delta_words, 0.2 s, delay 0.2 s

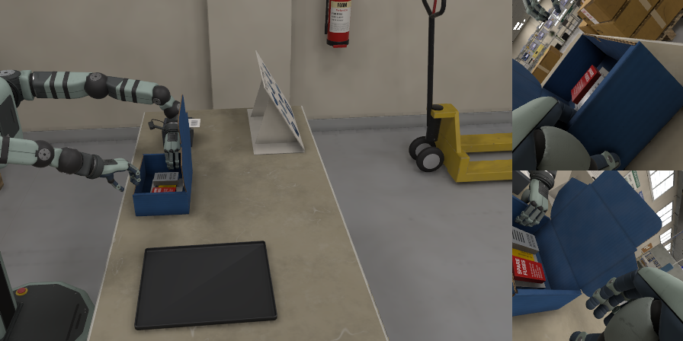R -376 808 1324, 27 94 20, 74 -34 58, 26, tips 13 20 105, 18 59 106, 4 59 106, -11 59 102. L -308 941 1657, 0 99 -17, -5 17 98, 3, tips 13 -29 104, 16 -45 105, 6 -45 105, -10 -46 102. Base. Camera 975, -1 50 86, 100 1 0

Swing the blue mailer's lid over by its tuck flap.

R right 0 open 1t500500500i500500500m500500500r500501500 L down 8 tipaway 0 close 3t504468483i500518491m499511494r501506497 B500500500
